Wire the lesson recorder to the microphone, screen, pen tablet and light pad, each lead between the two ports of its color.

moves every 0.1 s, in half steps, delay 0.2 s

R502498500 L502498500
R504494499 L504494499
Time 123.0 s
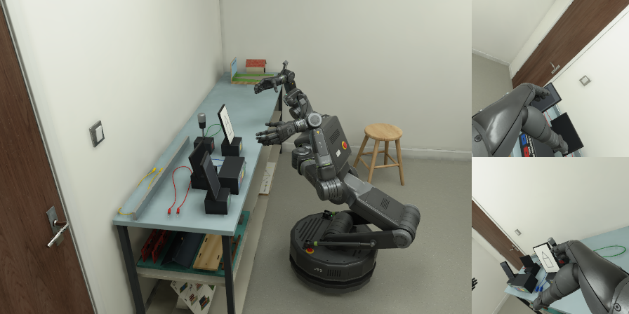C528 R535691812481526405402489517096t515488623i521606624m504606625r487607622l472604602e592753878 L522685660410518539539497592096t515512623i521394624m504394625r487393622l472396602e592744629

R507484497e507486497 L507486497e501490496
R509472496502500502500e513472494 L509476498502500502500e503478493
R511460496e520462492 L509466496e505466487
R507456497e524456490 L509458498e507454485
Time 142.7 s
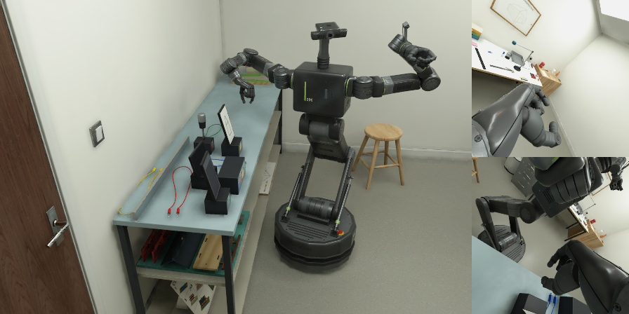C528 R506702797497598479596497473011t515528625i515565625m506544575r490540566l479539560e515661877 L692622681462517409407496538020t516479607i517431607m506456574r490460566l479461559e737667755

R402536554 Li500499500
R396540541504498501500 Lt500499500
R393542528506498501500
R389544517508496500500
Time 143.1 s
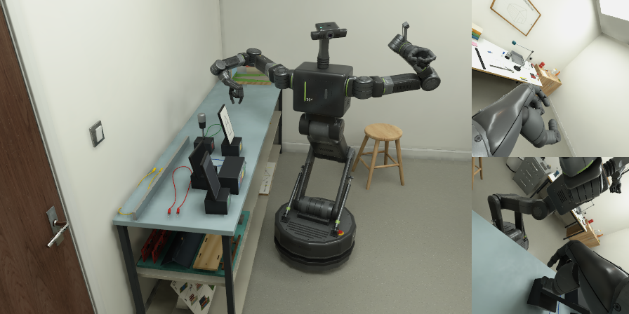C528 R489708812497597476596496472011t515528625i515565625m506544575r490540566l479539560e518662879 L691622681462517409407496538016t517476606i517432607m506456574r490460566l479461560e737667755

R391548503510496500500
R394552492512496500500
R398558482512496500500
R401564473514496501500
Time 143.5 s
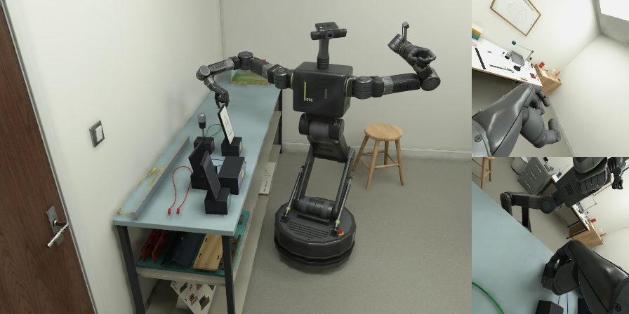C528 R465718816499598480597496474011t515528625i515565625m506544575r490540566l479539560e501666867 L691621681462517409407496538016t517475606i517431607m506456574r490460566l479461560e737667755

R409570464516496501500
R417574455516494501500
R427582447516494501500
R438582443518494501500
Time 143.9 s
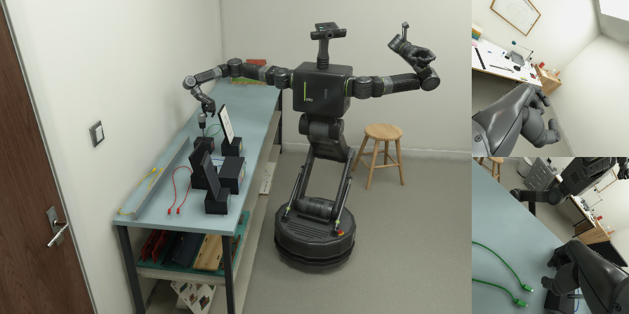C528 R446731812500599488597497477011t515528625i515565625m506544575r490540566l479539560e486674848 L691621681462517409407496538016t517475606i517431607m506456574r490460566l479461560e737667755

R457570451516496501500
R475552462512496500500
R488528479
R496508489
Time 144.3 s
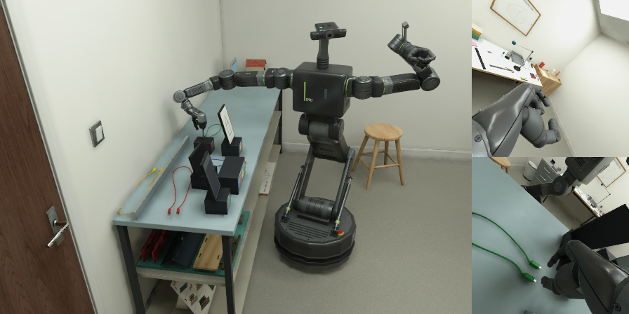C528 R436745803500600497598499480011t515528625i515565625m506544575r490540566l479539560e479682831 L691621681462518409407496538016t517475606i517431607m506456574r490460566l479461560e737667755

hold
hold
hold
hold
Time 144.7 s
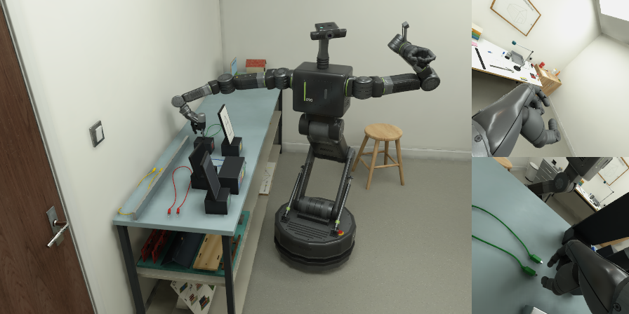C528 R434748801500600500598500481011t515528625i515565625m506544575r490540566l479539560e478684825 L691621681462517409407496538016t517475606i517431607m506456574r490460566l479461560e737667755

hold
L500500492
R499498496
hold
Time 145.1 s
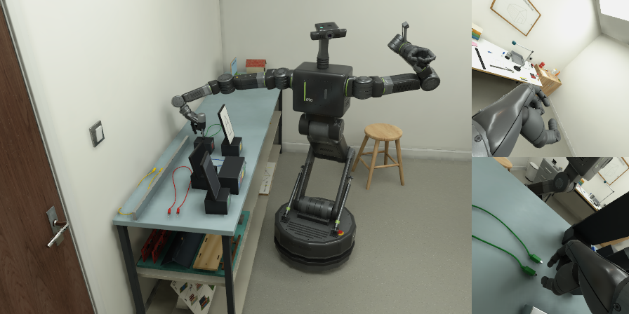C528 R434749801500600500598500481011t515528625i515565625m506544575r490540566l479539560e478684825 L691621681462517409407496538016t517475606i517431607m506456574r490460566l479461560e737667755

hold
hold
R500514508
R501528516502502500500
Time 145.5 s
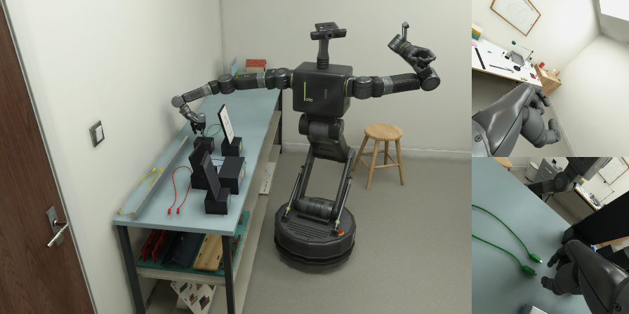C528 R434749801500600500598500481011t515528625i515565625m506544575r490540566l479539560e478684824 L691621680462517409407496538016t517475606i517431607m506456574r490460566l479461560e737667755

R502536521
R502534519
R502532513
R499528504
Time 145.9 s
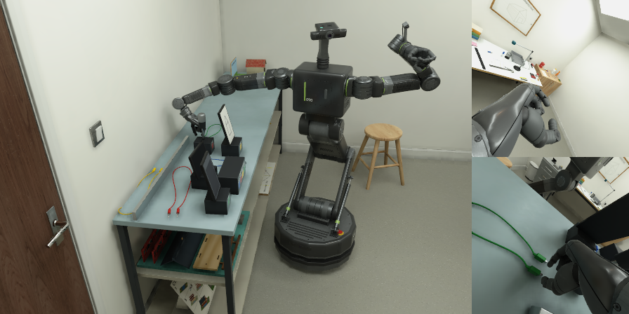C528 R434754804500600500598500480011t515528625i515565625m506544575r490540566l479539560e479687825 L691621680462517409407496538016t517475606i517431607m506456574r490460566l479461560e737667755

R500526498
R500520498
R500514498
R500510498
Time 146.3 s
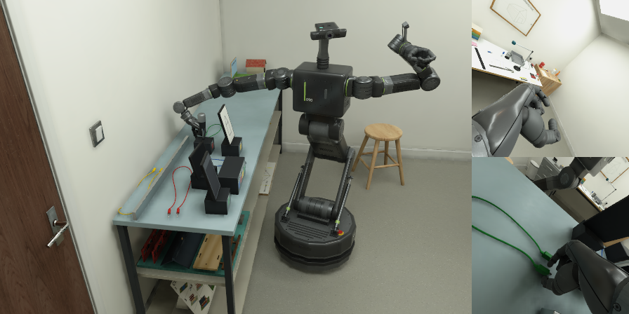C528 R434760806500600500598500480011t515528625i515565625m506544575r490540566l479539560e479689823 L691621680462517409407496538016t517475606i517431607m506456574r490460566l479461560e737667755

hold
hold
hold
hold
